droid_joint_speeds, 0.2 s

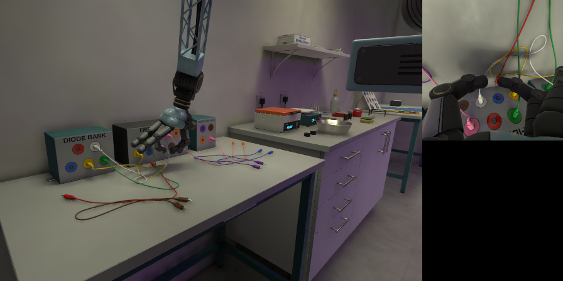R joints -25 61 -27 101 -97 -31 37, 772 112 62, 21 20 -96, 15 96 23, 17, tips 0 -21 157, 30 125 157, 0 19 160, -30 122 159. Torso joints 709. Camera 67 702 330, 62 -74 -24, -76 -65 2

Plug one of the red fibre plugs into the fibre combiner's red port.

[-0.55, 0.38, -0.49, -0.41, -0.82, -0.15, 1.30, 0.89, 0.000, 0.000, 0.000, 0.000, 0.000, 0.000, 0.000, 0.000, 0.000, 0.000, 0.000, 0.000, 0.001]
